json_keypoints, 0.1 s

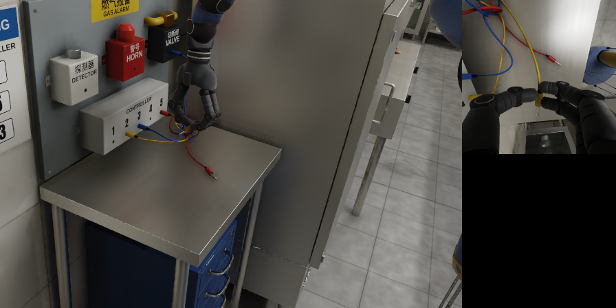R 165 -896 147, 10 13 -99, -37 93 8, 4, tips 0 -14 159, 15 10 160, -15 14 161. Base. Camera 818 -37 701, -60 -63 -50, -77 62 13
{"arm": {"points": [153.5, -910.9, 265.9, 169.4, -906.5, 146.4, 160.8, -884.7, 148.4], "thumb": [0.0, -13.9, 159.0], "index": [15.2, 9.8, 160.3], "middle": [-15.2, 14.4, 161.0]}, "base": [0.0, 0.0, 0.000]}

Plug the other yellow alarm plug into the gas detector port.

{"arm": {"points": [184.5, -906.6, 284.5, 201.5, -906.7, 165.3, 199.9, -886.8, 166.7], "thumb": [0.0, 0.6, 149.5], "index": [15.2, -1.7, 153.3], "middle": [-15.2, 0.4, 152.9]}, "base": [-0.1, 0.1, 0.000]}
